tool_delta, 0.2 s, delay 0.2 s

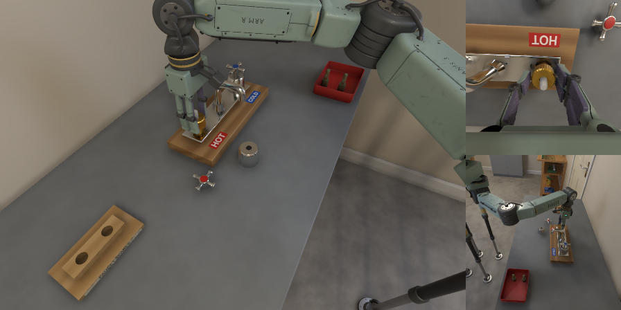R -103 402 456, 0 100 0, -46 0 -89, 46. Base. Camera 1243, -3 77 64, 100 3 0

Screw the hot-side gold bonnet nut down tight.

R500500500500500508483 B500500500
